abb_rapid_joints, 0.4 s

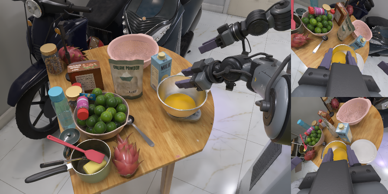R joints -37 22 -50 106 46 -13 26, 211 -111 1049, 76 8 -64, -11 -96 -24, 44. L joints -9 38 -81 105 54 -25 40, 238 101 1049, 73 -24 -64, -10 -97 24, 44. Torso joints 786. Base. Camera 124 706 1597, 27 -63 -73, -92 -39 0
T_ROB_R: MoveAbsJ [-36.5,22.5,-50.4,105.7,46.5,-12.8,26.1], vmax, fine, tool0;
T_ROB_R: g_MoveTo 44.3;
T_ROB_L: MoveAbsJ [-9.3,38.1,-81.1,105.4,54.0,-24.5,39.9], vmax, fine, tool0;
T_ROB_L: g_MoveTo 44.4;
Set_torso [786.4];
Set_base [0.0,0.0,0.0];

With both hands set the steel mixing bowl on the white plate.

T_ROB_R: MoveAbsJ [-36.6,22.5,-50.4,105.8,46.4,-12.8,26.1], vmax, fine, tool0;
T_ROB_L: MoveAbsJ [-9.4,38.1,-80.9,105.5,53.9,-24.5,39.8], vmax, fine, tool0;
Set_torso [745.7];
